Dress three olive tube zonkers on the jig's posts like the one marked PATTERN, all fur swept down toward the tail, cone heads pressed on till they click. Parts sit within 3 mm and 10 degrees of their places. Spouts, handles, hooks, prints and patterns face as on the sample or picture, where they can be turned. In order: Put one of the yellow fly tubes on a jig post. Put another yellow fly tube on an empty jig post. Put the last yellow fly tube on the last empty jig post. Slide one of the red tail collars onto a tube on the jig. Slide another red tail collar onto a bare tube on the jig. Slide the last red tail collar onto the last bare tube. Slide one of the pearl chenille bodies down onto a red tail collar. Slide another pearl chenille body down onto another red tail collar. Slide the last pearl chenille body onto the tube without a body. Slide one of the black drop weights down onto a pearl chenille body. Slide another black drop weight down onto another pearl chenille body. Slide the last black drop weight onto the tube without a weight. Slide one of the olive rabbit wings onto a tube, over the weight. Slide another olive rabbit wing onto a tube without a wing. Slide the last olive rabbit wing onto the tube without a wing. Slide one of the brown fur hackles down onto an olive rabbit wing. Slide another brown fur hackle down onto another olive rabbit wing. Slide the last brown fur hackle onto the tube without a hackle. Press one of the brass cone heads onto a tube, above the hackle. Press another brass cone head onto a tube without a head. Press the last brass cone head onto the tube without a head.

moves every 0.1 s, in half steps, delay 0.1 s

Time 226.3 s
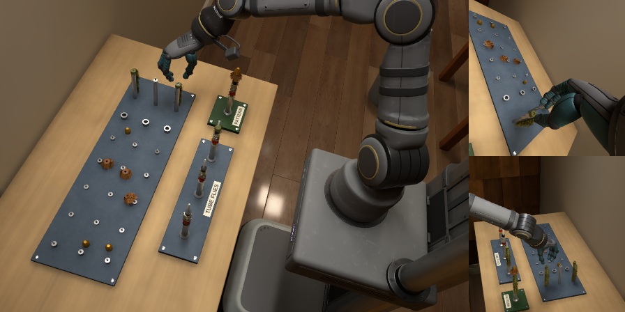C557 R496669407500600500402500483020t512523605i520556605m505555605e586592383

hold
R500512500
R500524500
R500532500
R500532500
R500530500
R500526500
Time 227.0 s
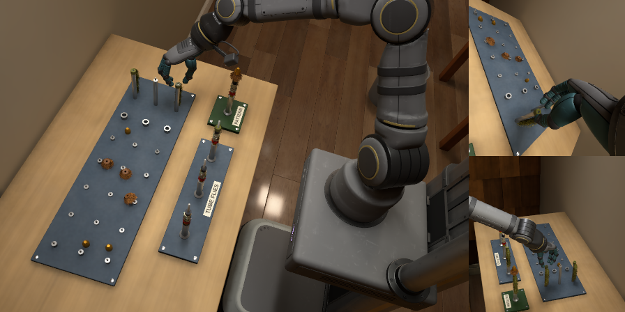C557 R496673407500600500402500483020t512523605i520556605m505555605e585594384

hold
R500508500
hold
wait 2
Rt500506500i500495500m500496500
hold
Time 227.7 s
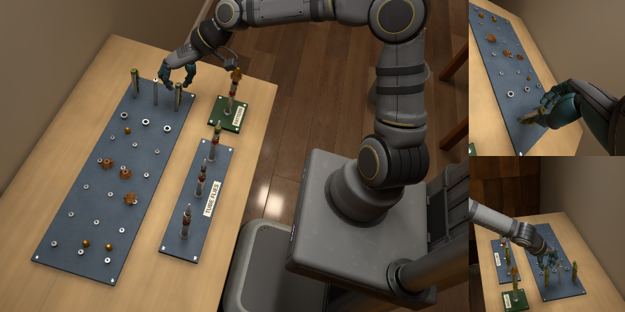C557 R496676407500600500402500483020t512523605i520556605m505555605e585595385

Rt500506500i500494500m500495500
Rt500506500i500494500m500495500
Rt500505500i500494500m500495500
Rt500500499i500494499m500495500
Rt500503499i500498499m500499500
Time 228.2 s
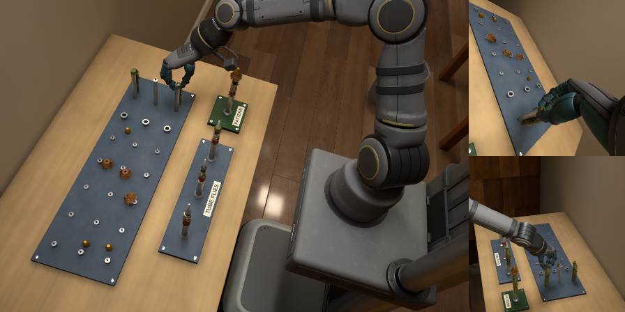C557 R496676407500600500402500483006t512529605i520548606m505549605e585595385

Rt501508498i499497499m500499499
Rt501512497m500499498
Rt501510497i499497499m500497498
R500488500i499496498
R498464500
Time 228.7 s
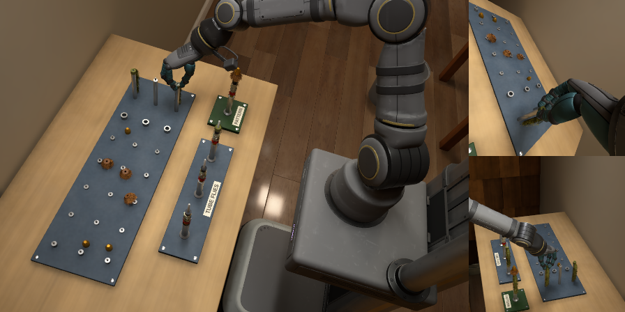C557 R496676407500600500402500483004t512531605i520547606m506548605e585595385

R498430500
R500394500
R500372500
R500362500
R505376487
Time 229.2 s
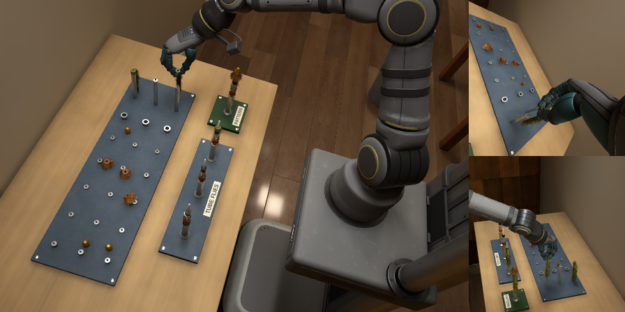C557 R496662407500600500402500483003t512532604i520547605m506548605e587591380

R510402465
R520430429
R529456396500498500500
R536476373
R539492363
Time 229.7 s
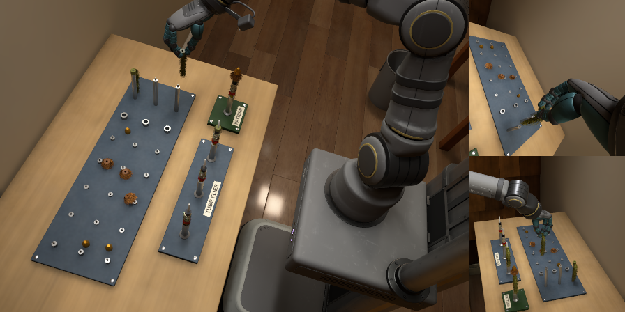C557 R498643399500600500402500482003t512532604i520547605m506548605e590584367

R540502359
R540508359
R540512359e525524332
R541518361498500500500e537536349
R538528371e544540374
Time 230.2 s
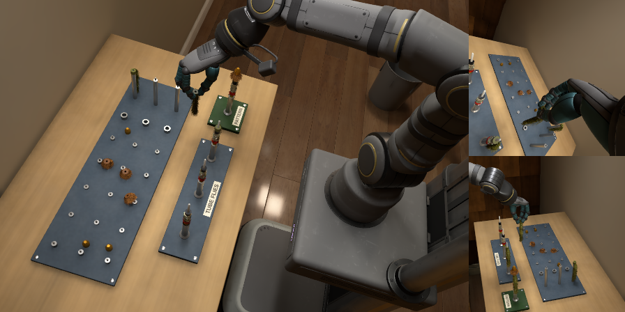C557 R506643370500600501402500482003t512532604i520547605m506548605e594582334

R532542388
R525554417
R515564452
R506558479
R502538496
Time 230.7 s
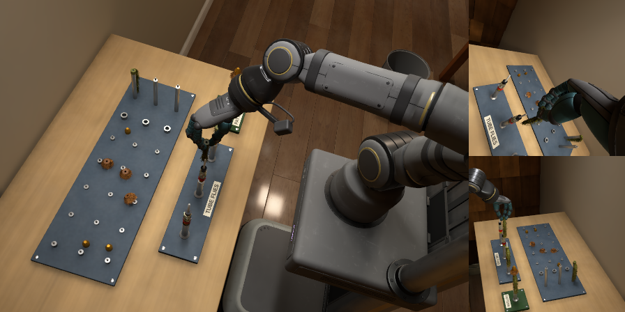C557 R512651349499600500402500482003t512532604i520547605m506548605e602588316

hold
Rt502507498
hold
hold
hold
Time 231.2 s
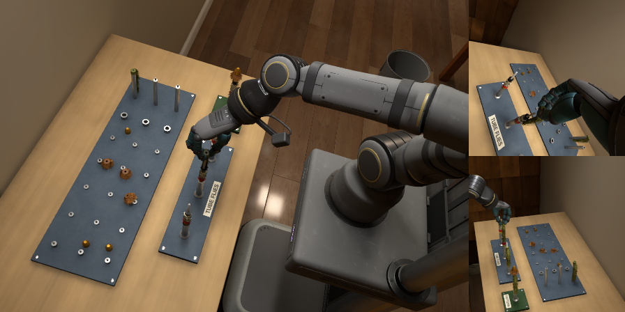C557 R513656348500600500402500482003t513531605i520547605m506548605e602587318

R498500502
R496500504
hold
hold
hold
